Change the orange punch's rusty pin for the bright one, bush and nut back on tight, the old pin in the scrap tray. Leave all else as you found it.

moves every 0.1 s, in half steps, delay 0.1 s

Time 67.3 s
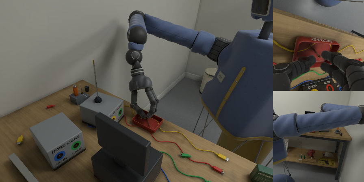C534 R515627394524582449587458473013t500481676i515517678m485517678e504555547

hold
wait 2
R501484498
R501464498
R503438499500498500500
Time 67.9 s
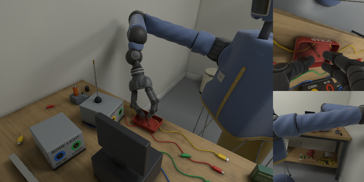C534 R514626394524582449587458473016t500480676i515519678m485518678e504555547

R499418502500496500500e514454503
R483410516504482502500
R466418532506464505500
R450442544508452506500
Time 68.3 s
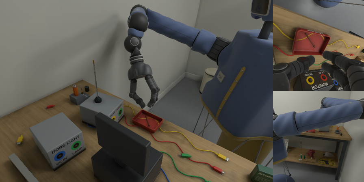C534 R513610396526583451588459478016t500480676i515519678m485518678e507545547

R441462553508444506500
R443476554510442507500e517410446
R444478552510444507500e522398430
R448476549509446509500
